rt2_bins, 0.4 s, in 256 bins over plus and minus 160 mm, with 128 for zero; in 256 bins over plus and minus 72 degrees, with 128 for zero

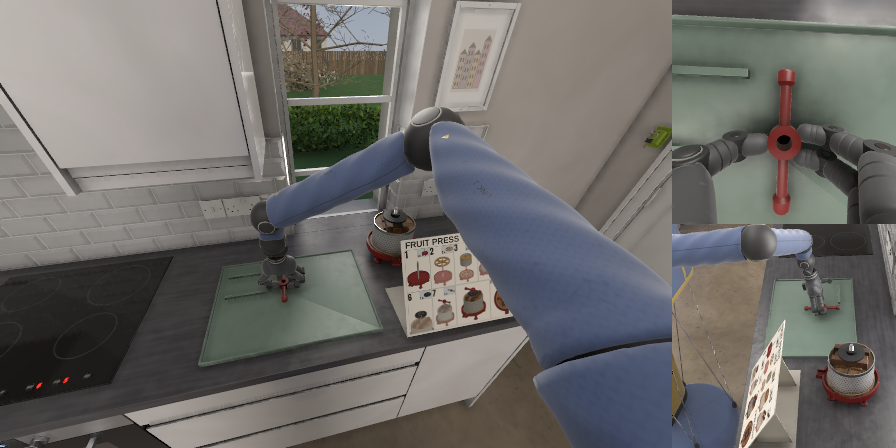R 747 181 924, 23 4 -97, 17 -99 0, 26, tips 0 -27 158, 15 23 160, -15 21 160. Base. Camera 146 -3 1625, 81 -1 -58, -1 -100 0

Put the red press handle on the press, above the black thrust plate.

0 127 118 146 128 128 128 238 128 132 126 128 124 126 128 124 126 128 128 128
